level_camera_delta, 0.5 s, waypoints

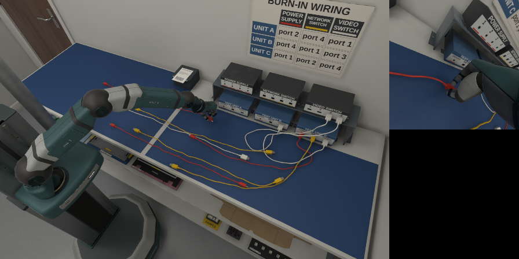R -14 922 793, 1 100 -2, 86 0 52, 1, tips 15 36 123, 16 59 124, 7 45 63. Base. Camera 1819, -8 78 62, 100 10 0

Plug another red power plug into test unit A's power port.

R494464499492490500499t501512496i502488496m500499500 B501500500
